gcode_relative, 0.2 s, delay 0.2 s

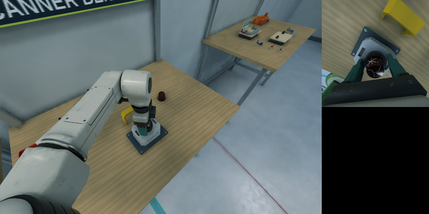R 786 96 935, 0 0 -100, 84 -54 0, 67. Base. Head -26 51. Camera 511 161 1394, 57 -28 -78, -45 -90 0

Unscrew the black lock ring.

G91 G1 X-0.3 Y-0.3 Z-0.6 A0.1 B0.0 C-23.2 S51.3
